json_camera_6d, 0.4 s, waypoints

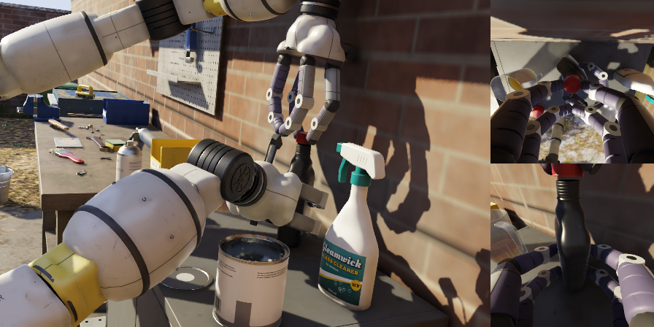R 106 103 1063, 44 28 86, 85 19 -49, 51, tips 30 -41 233, 29 35 232, -29 38 233, -29 -35 232. L 107 -72 1036, -18 97 17, 40 23 -89, 32, tips 29 29 234, 29 -29 234, -29 -10 228, -29 10 228. Camera 390, 10 -97 -21
{"right": {"position": [0.106, 0.103, 1.063], "rotation": [0.298, -0.942, 0.153, 0.849, 0.188, -0.495], "gripper": 0.051, "thumb": [0.030, -0.041, 0.233], "index": [0.029, 0.035, 0.232], "middle": [-0.029, 0.038, 0.233], "ring": [-0.029, -0.035, 0.232]}, "left": {"position": [0.107, -0.072, 1.036], "rotation": [0.898, 0.089, 0.431, 0.402, 0.231, -0.886], "gripper": 0.032, "thumb": [0.029, 0.029, 0.234], "index": [0.029, -0.029, 0.234], "middle": [-0.029, -0.010, 0.228], "ring": [-0.029, 0.010, 0.228]}}

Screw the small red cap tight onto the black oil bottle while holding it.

{"right": {"position": [0.106, 0.103, 1.063], "rotation": [0.299, -0.942, 0.152, 0.848, 0.189, -0.495], "gripper": 0.036, "thumb": [0.029, -0.019, 0.226], "index": [0.029, 0.008, 0.223], "middle": [-0.029, 0.008, 0.222], "ring": [-0.029, -0.008, 0.223]}, "left": {"position": [0.107, -0.070, 1.036], "rotation": [0.899, 0.082, 0.429, 0.402, 0.231, -0.886], "gripper": 0.017, "thumb": [0.029, 0.002, 0.223], "index": [0.028, 0.008, 0.219], "middle": [-0.029, 0.007, 0.220], "ring": [-0.029, -0.007, 0.220]}}
